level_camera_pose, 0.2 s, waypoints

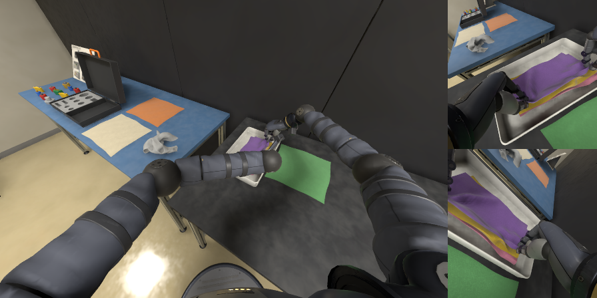R 244 536 584, 4 100 6, -86 0 51, 0, tips 15 44 125, 18 57 126, 6 45 63, -10 43 56, -22 42 51. L 127 538 420, 30 92 25, 77 -7 -64, 0, tips 12 -37 125, 19 -48 125, 6 -45 63, -10 -43 56, -22 -42 51. Base. Head -8 46. Camera 580, 0 72 69, 100 0 0
R561634396504600506414500551000t500500500i500500500m500500500r500500500l500500500 L532635355530592525577493436000t500500500i500500500m500500500r500500500l500500500 B500500500 E500500

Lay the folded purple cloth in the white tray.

R562634396493599513414487550000t503526489i502477490 L532635355529592525577493436000t504485496i500511496l501501501
